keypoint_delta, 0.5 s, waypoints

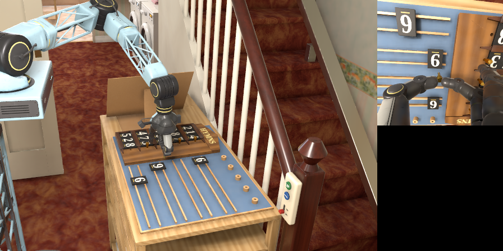R -70 853 1421, 0 100 5, -31 -5 95, 6, tips 0 -17 158, 30 96 176, 0 12 160, -30 94 177. Camera 936, 1 46 89, 100 -3 0

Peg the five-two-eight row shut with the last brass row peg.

R385500576496501506500501495t500504498i500500500m500495497r500500500
